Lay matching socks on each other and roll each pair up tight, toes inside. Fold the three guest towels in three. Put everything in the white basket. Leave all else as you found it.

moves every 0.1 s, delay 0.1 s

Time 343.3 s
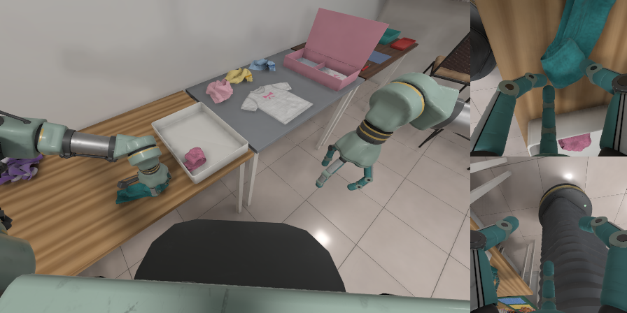C552 R566605316485598490501490400090t500447647i546526646m454526647e631549279 L426646330483598508411481542035t500554647i510494646m490494646e380553302 E503552

L511499494
hold
hold
hold
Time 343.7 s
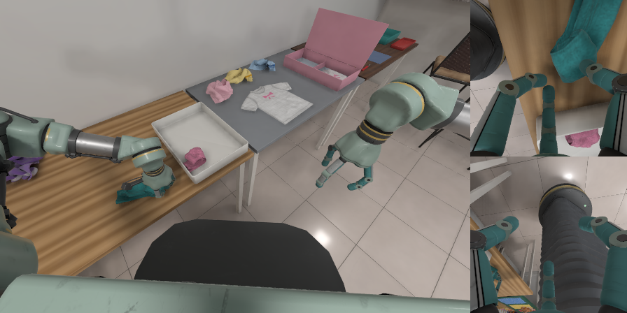C552 R566605316485598490501490400090t500447647i546526646m454526647e631549279 L430646328484598507412482543035t500554647i510494646m490494646e381553304 E503552

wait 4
L499499500
hold
hold
hold
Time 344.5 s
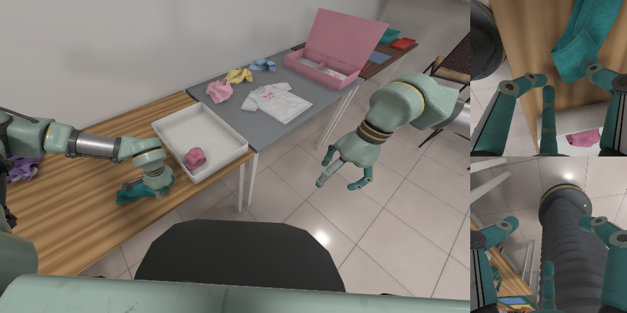C552 R566605316485598490501490400090t500447647i546526646m454526647e631549279 L430646328484598507412483543035t500554647i510494646m490494646e381553304 E503552

hold
L500501499
L500502499
L500505499
L500506499
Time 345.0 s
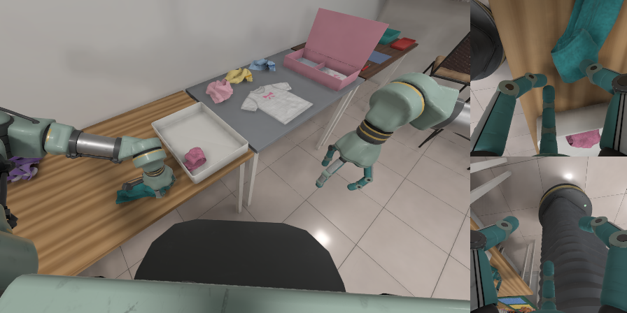C552 R566605316485598490501490400090t500447647i546526646m454526647e631549279 L430647328484598507412483543035t500554647i510494646m490494646e381554304 E503552

L499508499500500499500
L499509499
L499509499
L500509499
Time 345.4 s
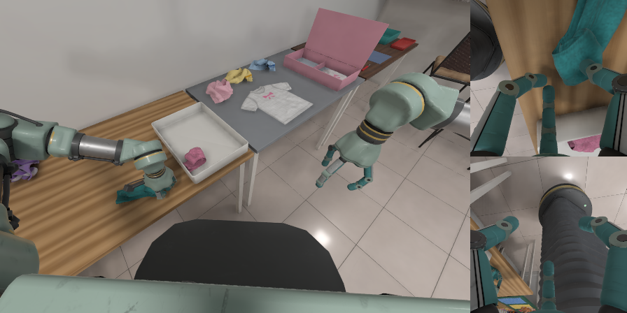C552 R566605316485598490501490400090t500447647i546526646m454526647e631549279 L430650328485599507411483543036t500554647i510494646m490494646e381555304 E503552

L500509499
L500510499
L500510499
L500509500500500499500
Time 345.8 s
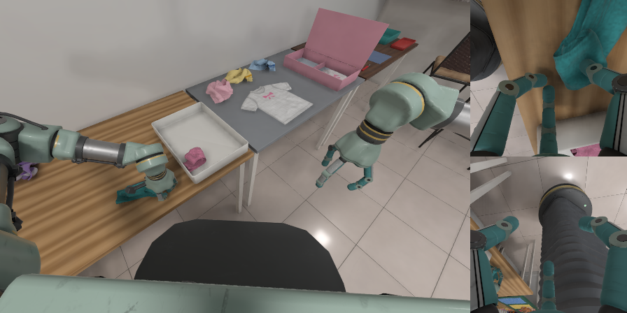C552 R566605316485598490501490400090t500447647i546526646m454526647e631549279 L430653328485599507411483543036t500554647i510494646m490494646e382557304 E503552

L500507500
L500505499
hold
L500501499
